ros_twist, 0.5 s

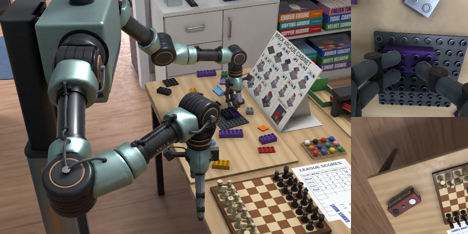R 352 -358 327, 0 0 -100, 0 100 0, 126, tips 0 -75 146, 12 74 147, -12 74 147. L 536 474 63, 0 0 -100, 40 -92 0, 15, tips 0 15 143, 12 -17 145, -12 -17 145. Base. Camera 318 -1230 1107, -2 84 -54, 100 0 -3

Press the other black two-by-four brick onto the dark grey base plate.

right_twist: {linear: {x: -0.002, y: -0.001, z: 0.000}, angular: {x: 0.00, y: 0.00, z: 0.00}}
right_gripper: {position: 0.126}
right_thumb: {thumb_x: 0.000, thumb_y: 0.000, thumb_z: 0.000}
right_index: {index_x: 0.000, index_y: 0.000, index_z: 0.000}
right_middle: {middle_x: 0.000, middle_y: 0.000, middle_z: 0.000}
left_twist: {linear: {x: -0.004, y: 0.001, z: 0.004}, angular: {x: 0.00, y: 0.00, z: 0.00}}
left_gripper: {position: 0.033}
left_thumb: {thumb_x: 0.000, thumb_y: 0.016, thumb_z: 0.003}
left_index: {index_x: 0.000, index_y: -0.013, index_z: 0.002}
left_middle: {middle_x: 0.000, middle_y: -0.013, middle_z: 0.002}
cmd_vel: {linear: {x: -0.001, y: 0.000}, angular: {z: 0.000}}
